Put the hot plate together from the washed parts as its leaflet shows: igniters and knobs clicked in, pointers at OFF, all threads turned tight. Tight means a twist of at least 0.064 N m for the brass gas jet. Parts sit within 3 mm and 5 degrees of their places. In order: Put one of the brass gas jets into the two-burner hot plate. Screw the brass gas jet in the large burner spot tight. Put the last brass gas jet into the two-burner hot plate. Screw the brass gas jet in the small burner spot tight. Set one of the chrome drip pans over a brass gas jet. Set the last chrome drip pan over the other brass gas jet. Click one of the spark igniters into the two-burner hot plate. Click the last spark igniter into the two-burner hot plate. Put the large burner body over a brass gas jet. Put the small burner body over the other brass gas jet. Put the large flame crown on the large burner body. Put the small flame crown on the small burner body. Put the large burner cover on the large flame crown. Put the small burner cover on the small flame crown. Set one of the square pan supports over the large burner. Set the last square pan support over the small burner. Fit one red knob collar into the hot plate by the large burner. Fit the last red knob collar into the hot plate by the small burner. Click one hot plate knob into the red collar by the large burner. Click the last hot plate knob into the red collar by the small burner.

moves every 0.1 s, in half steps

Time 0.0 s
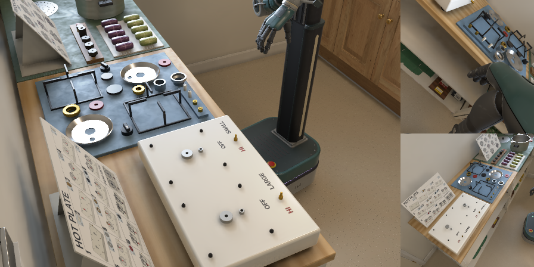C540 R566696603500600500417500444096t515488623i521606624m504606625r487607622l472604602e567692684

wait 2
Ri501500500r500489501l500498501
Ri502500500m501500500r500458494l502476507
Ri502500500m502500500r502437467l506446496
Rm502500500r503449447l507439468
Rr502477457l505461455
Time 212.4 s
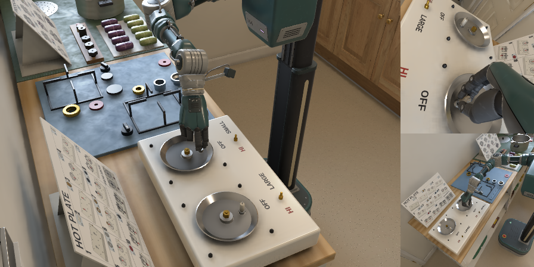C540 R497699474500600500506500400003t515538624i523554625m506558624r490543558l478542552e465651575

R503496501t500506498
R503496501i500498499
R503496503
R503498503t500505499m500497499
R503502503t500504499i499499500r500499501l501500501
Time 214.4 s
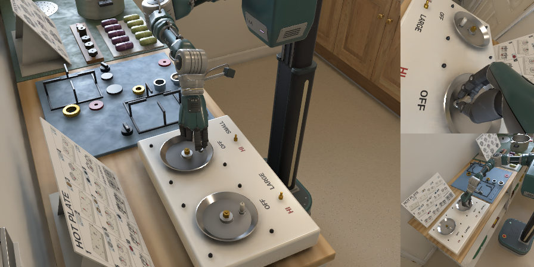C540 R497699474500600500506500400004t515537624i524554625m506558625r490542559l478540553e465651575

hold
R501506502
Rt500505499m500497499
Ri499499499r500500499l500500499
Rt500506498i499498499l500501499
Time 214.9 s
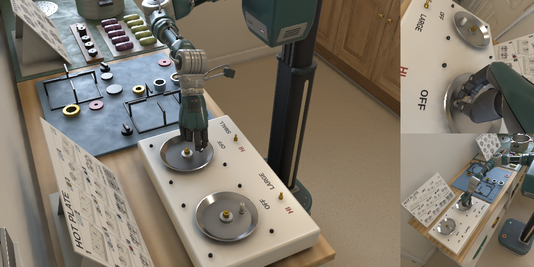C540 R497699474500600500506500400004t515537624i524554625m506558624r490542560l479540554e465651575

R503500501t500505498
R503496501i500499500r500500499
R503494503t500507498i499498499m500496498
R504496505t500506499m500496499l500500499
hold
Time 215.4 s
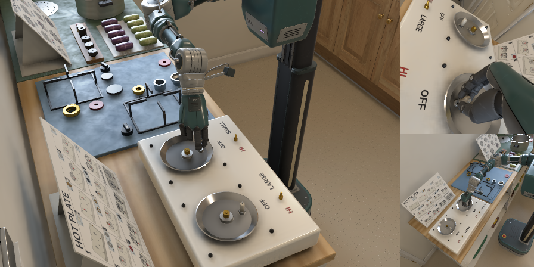C540 R497698474500600500506500400004t515538624i523555625m506558624r490542558l478541553e465651576

R503502503i500498500r500501499
R503506501t500505498m500497498
R503508501t500503499i500499500m500498499
R503506501r500499501l501500501
Rr500499502l501499502
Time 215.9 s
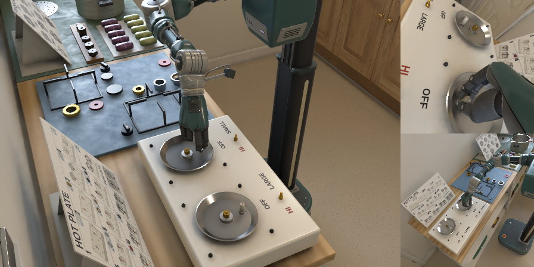C540 R497700475500600500506500400004t515537624i524555625m506558625r490542558l478541553e465651576

Rt500503499
Rt500502499m500498499r500499502
Rl500500501
Rr500500502l500500501
Rt500504499r500500501
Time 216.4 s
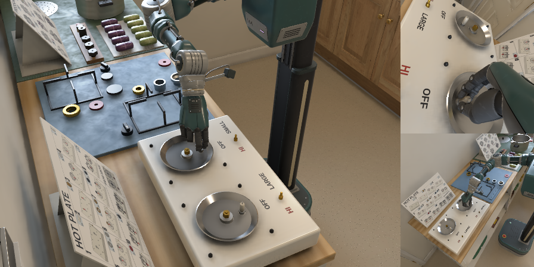C540 R497700475500600500506500400005t515537624i524555625m506558625r490541561l478540555e465651576

R501498502t500505499i500498499m500497499
Rt500506499r500500498l501500499
Rr500501498
Rt500505499
Rt500503499i499499500m500498499
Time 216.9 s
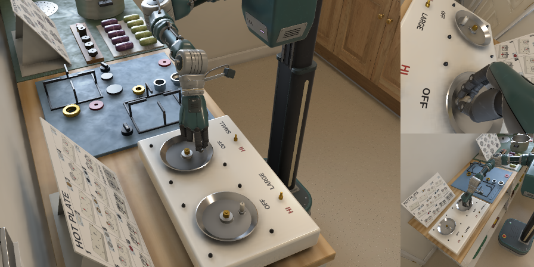C540 R497700475500600500506500400004t515538625i524555625m506558625r490542560l479540554e465651576

Rt500507497i499497499m500495498
R501500502t500511496i499495498m500493497r500500499l500501499
R501502502t500512496i499495498r500501498l500501498
R501504502r500501497
R501506502m499493497l500501498
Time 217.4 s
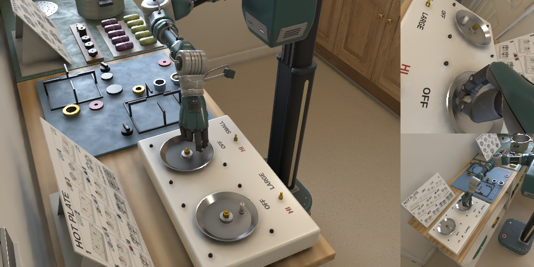C540 R497700475500600500506500400002t515538624i524554625m507558625r490543558l479541553e465652576

R499508503t500512496
R499512503e499500503
R499518503t500513495i498495498m500492496r500500499
R499522503t501514495i498494498
R499524503t501516494i498493498m500491496
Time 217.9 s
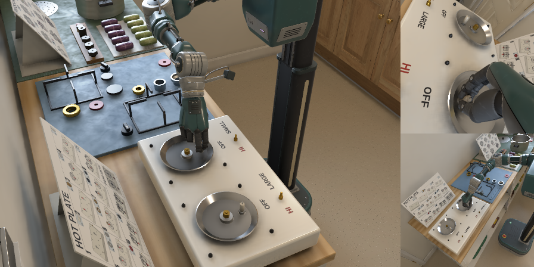C540 R497702475500600499506499400002t516539624i523554625m506557624r490543556l478542551e465652576

hold
R499522503t501517494i498492497m499493498
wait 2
R496522501
R496518501
R498508501
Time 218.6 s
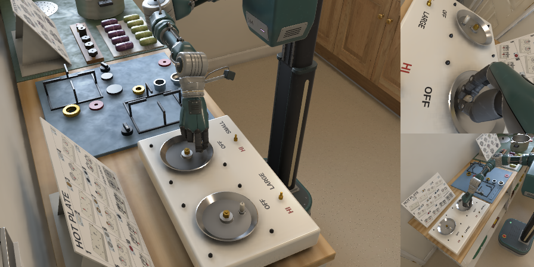C540 R497702475500600499506499400001t515540624i523553625m505558624r490543556l478542551e465652576

R499500503
R499494503
R499490503
Rm500491496
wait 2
R499496503t501508497i499496498m500495498
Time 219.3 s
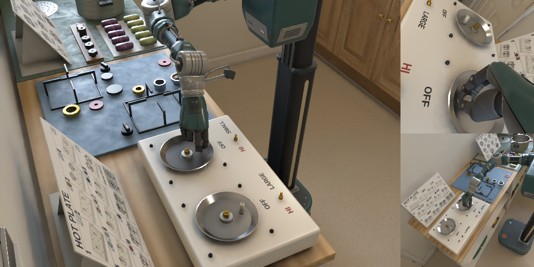C540 R497701475500600501506501400001t516540624i523554625m505558625r490543556l478542551e465651577

R499500503t500499500i500499500m500499500
Ri500501500m500501500
Rt500499500i500501500m500502500
Rt500498500i499502500m500502500
Rt500497500i499502500m500503500
R500498500t500491500i500510499m500509499r500500503l500498502
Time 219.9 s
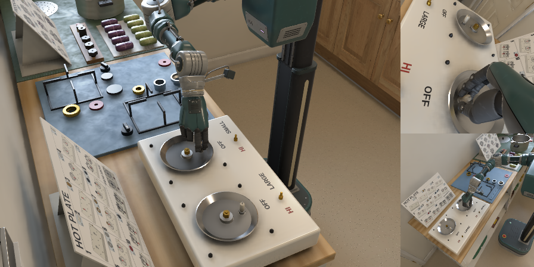C540 R497701475500600500506500400008t516537624i523558626m505561626r490543556l478542551e465652577

Rt499491500i500511499m501508500r500499504l501498503
Ri500510499m501504500r500497504l501498505
Ri500503500m501498500r500498505l500500504
Ri500498500r500499505l500500502
R503500501l500500502
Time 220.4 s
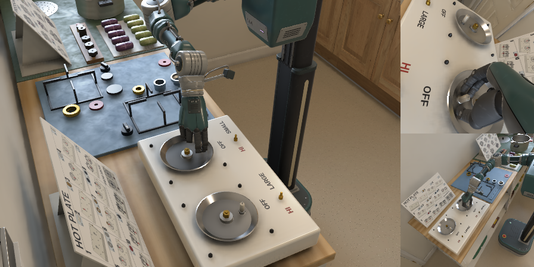C540 R497701475500600500506500400024t515528624i524568625m506566625r490540563l478540557e465651577

hold
R503502501r500500502l500500502
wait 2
Rl501500501
hold
R503492501
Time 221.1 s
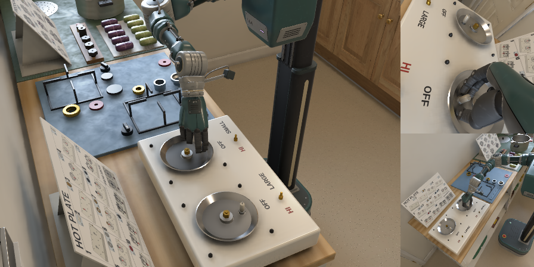C540 R497701475500600500506500400023t515528624i524566625m506566625r490540566l479539559e465652577

R503482501
R501468504
R501454508500498500500
R499450528500490500500t500493500i500507500m500507500
R492462553500482500500t500488500i500512500m500512500e471482545
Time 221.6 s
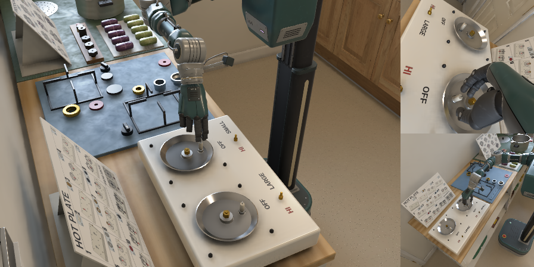C540 R497691479500600500511500401030t515525624i524569625m506569625r490540566l479539559e463647579

R487480582500472500500t500483500i500516500m500517500e460496572
R482498605500464500500t500484500i500516500m500516500e458510590
R481510616499460498500e460520604
R482514618501460497500
R482516618502460499500
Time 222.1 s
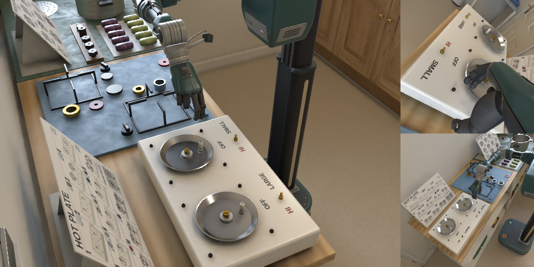C540 R491692507499600500542500409066t515507624i524588625m506587625r490540566l479539559e453649602

R484518617502460499500
R484520617501458497500
R482518618501458497500
R482518618502460499500e505514597
R483518615502460499500e510510594
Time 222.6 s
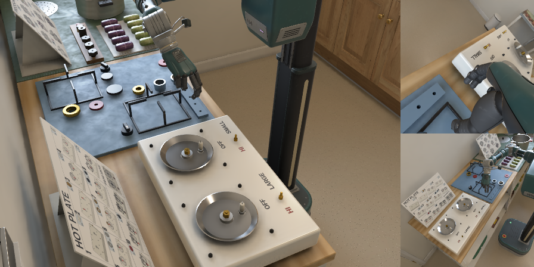C540 R485697538499600499571500430066t515506624i524588625m506588625r490540566l479539559e451655630

R483520615502458499500e515510590
R483524615502458499500e520510586
R481526616502460499500e524506587
R482530613502460499500e527504582
R484532611502462499500e529500577
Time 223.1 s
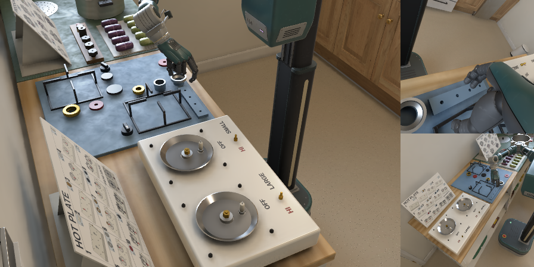C540 R480703568499600499592500460067t515506624i524588625m506588625r490540566l479539559e456657653

R484532604502464499500
R486528587502470499500
R492520559502478499500
R496512533502486499500
R500504513
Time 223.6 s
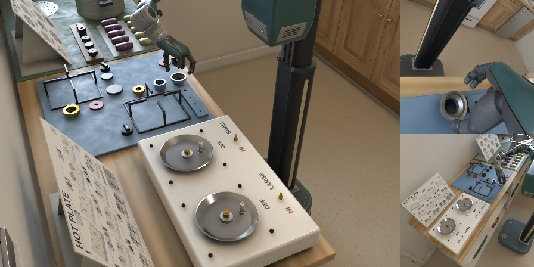C540 R477709585500600500598500480067t515506624i524588625m506588625r490540566l479539559e462657666

hold
R502500499
hold
R502504499
R500512500
R500522500
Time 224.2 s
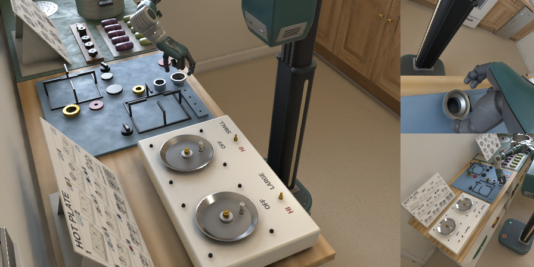C540 R476710585500600500598500480067t515506624i524588625m506588625r490540566l479539559e462657666

R500532500
R502532499
R502522499
R502512499t500506500i500493500m500495500
R502506499
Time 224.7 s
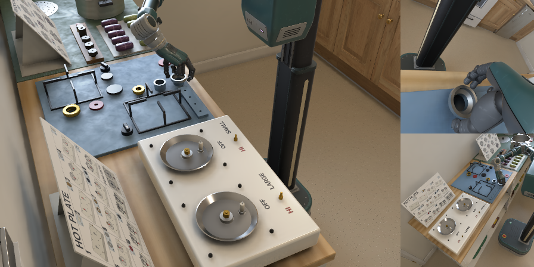C540 R476716585500600500598500480061t515509624i524584625m506585625r490540566l479539559e463660665

Rt500506500m500495500
Rt500505500i500495500m500495500
Rt500504500i500495500m500495500
Rt500499500i500500501m500495500
Rt501503500i500499500m500499500
Rt501510500i500497500m500498500r500500498l500500498
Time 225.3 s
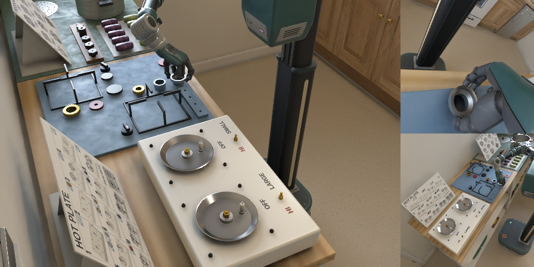C540 R476717585500600500598500480054t515511624i524580626m506579625r490540566l479539559e463660665

Rt501516498i499493499m500496499r500500497
Rm500494498l500500497
Rt500515498i499491499m500492498r500500497
Rr500500497l501500498
R503498497r500500497l501501498
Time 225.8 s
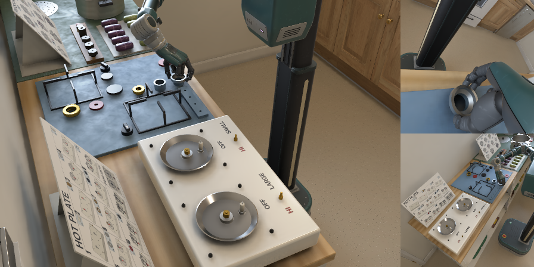C540 R476717585500600500598500480051t515514624i524579625m506580625r491540562l479540556e463660665

Rr500500497l500501498
hold
Rt501515498r500500497l500500498
hold
R502490499r499501498l500501498
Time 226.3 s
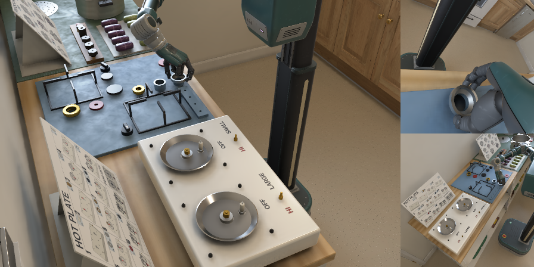C540 R476716585500600500598500480050t515514624i524579625m506580625r491540558l479540553e462660665

R502478499
R501458497
R498442492500502500500r500501499l500501499
R486436475500506500500e486476483
R472438459500508500500e477474470
